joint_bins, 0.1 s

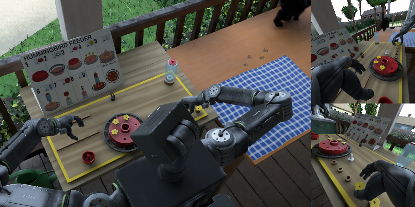R joints 72 88 -108 103 137 -28 -39, 400 -348 59, -16 43 -89, 93 36 0, 36, tips 12 15 105, 20 63 105, 5 64 105, -8 33 55, -18 32 50. L joints 97 58 -113 108 120 -33 -1, 470 127 173, -32 -38 -87, -77 64 0, 50, tips 13 -8 104, 20 -71 105, 5 -70 105, -8 -34 55, -18 -33 50. Torso joints 760. Base. Camera -196 277 1281, 47 -36 -81, -51 -85 8

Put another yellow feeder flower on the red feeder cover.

126 126 127 126 131 129 124 113 128 128 128 128 128 128 128 128 128 128 128 128 128 128 128 128 128 128 128 128 128 128 158 128 128 128 128 128 128 128 128 128 128 128 128 128 128 128 128 128 128 128
